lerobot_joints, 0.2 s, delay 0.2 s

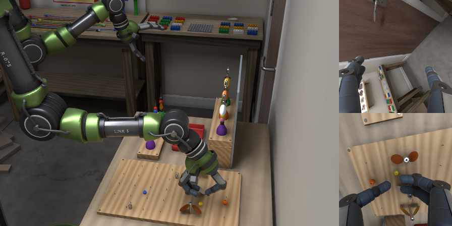R joints 27 7 86 -10 -52 -165, 526 -464 39, 3 -2 -100, -78 62 -4, 16, tips 0 -17 129, 12 16 131, -12 16 130. L joints 0 9 109 0 -102 0, 642 220 226, 83 0 -56, -56 0 -83, 126, tips 0 75 145, 12 -74 147, -12 -74 147. Torso joints 778. Base. Camera 126 -1176 826, 33 78 -53, 92 -40 -1
{"right_j1.pos": 27.0, "right_j2.pos": 7.1, "right_j3.pos": 85.8, "right_j4.pos": -9.7, "right_j5.pos": -51.6, "right_j6.pos": -165.4, "right_grip.pos": 13, "right_thumb_x.pos": 0.0, "right_thumb_y.pos": -17.5, "right_thumb_z.pos": 129.4, "right_index_x.pos": 11.5, "right_index_y.pos": 16.2, "right_index_z.pos": 130.8, "right_middle_x.pos": -11.5, "right_middle_y.pos": 15.9, "right_middle_z.pos": 130.4, "left_j1.pos": 0.1, "left_j2.pos": 8.8, "left_j3.pos": 109.4, "left_j4.pos": 0.1, "left_j5.pos": -102.3, "left_j6.pos": -0.2, "left_grip.pos": 100, "left_thumb_x.pos": 0.0, "left_thumb_y.pos": 75.2, "left_thumb_z.pos": 145.4, "left_index_x.pos": 11.5, "left_index_y.pos": -74.1, "left_index_z.pos": 146.5, "left_middle_x.pos": -11.5, "left_middle_y.pos": -74.1, "left_middle_z.pos": 146.5, "t1.pos": 778.4, "forward.pos": 0.0, "left.pos": 0.0, "turn_left.pos": 0.0}

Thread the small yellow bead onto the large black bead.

{"right_j1.pos": 27.0, "right_j2.pos": 7.1, "right_j3.pos": 83.7, "right_j4.pos": -10.2, "right_j5.pos": -49.3, "right_j6.pos": -164.9, "right_grip.pos": 13, "right_thumb_x.pos": 0.0, "right_thumb_y.pos": -17.2, "right_thumb_z.pos": 129.3, "right_index_x.pos": 11.5, "right_index_y.pos": 17.0, "right_index_z.pos": 130.7, "right_middle_x.pos": -11.5, "right_middle_y.pos": 15.5, "right_middle_z.pos": 130.6, "left_j1.pos": 0.1, "left_j2.pos": 8.7, "left_j3.pos": 109.4, "left_j4.pos": 0.1, "left_j5.pos": -102.2, "left_j6.pos": -0.1, "left_grip.pos": 100, "left_thumb_x.pos": 0.0, "left_thumb_y.pos": 75.2, "left_thumb_z.pos": 145.4, "left_index_x.pos": 11.5, "left_index_y.pos": -74.1, "left_index_z.pos": 146.5, "left_middle_x.pos": -11.5, "left_middle_y.pos": -74.1, "left_middle_z.pos": 146.5, "t1.pos": 778.4, "forward.pos": 0.0, "left.pos": 0.1, "turn_left.pos": 0.0}
